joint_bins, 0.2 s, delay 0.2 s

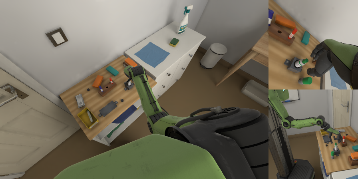R joints 16 0 84 -60 -19, 588 -165 130, 8 -20 -98, 96 26 3, 40, tips 15 20 124, 24 75 125, 6 74 125, -10 40 66. Torso joints 876. Camera 112 -22 814, 47 -17 -87, -34 -94 0

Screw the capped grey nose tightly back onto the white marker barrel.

134 135 119 117 161 111 128 128 128 128 128 128 128 128 128 128 128 128 128
